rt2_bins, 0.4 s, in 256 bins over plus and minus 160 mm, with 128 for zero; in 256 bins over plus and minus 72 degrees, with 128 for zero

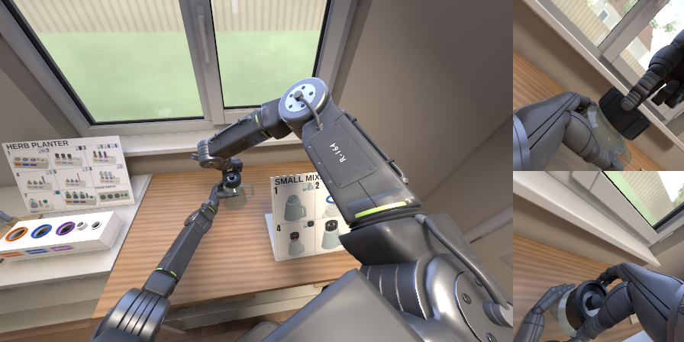R 602 -195 958, 0 0 -100, 54 -84 0, 73, tips 11 -6 105, 19 80 105, 4 80 105, -8 34 47, -18 35 43. L 602 -193 894, 1 -100 -7, -100 -1 0, 81, tips 13 10 103, 18 -83 105, 4 -85 107, -10 -87 103, -23 -88 85. Base. Head -29 43. Camera 127 -41 1433, 64 -36 -68, -49 -87 0

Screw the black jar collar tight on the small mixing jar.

0 128 128 128 128 128 213 0 129 126 127 128 134 127 128 135 128 128 127 134 128 127 132 128 128 128 128 128 128 46 128 128 128 128 128 128 128 128 128 128 128 128 128 128 128 128 128 128 128 128
